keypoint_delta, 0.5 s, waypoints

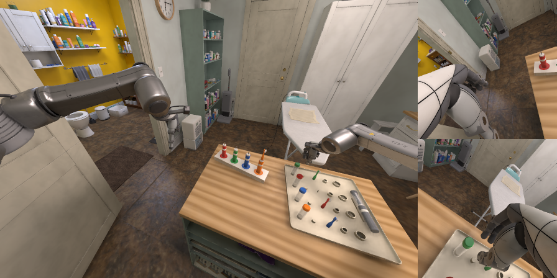R 518 510 544, 1 100 4, 37 -4 93, 25, tips 15 31 134, 26 71 135, 7 71 135, -10 44 71. L -143 325 484, 0 100 0, 8 0 -100, 104, tips 9 10 133, 25 -112 135, 6 -113 135, -11 -113 131. Base. Camera 663, 0 57 82, 100 0 0

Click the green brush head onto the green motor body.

R590550490501501501503501500t500500500i501500500m500500500r500500500 L500500500499500500499500500 B500500500
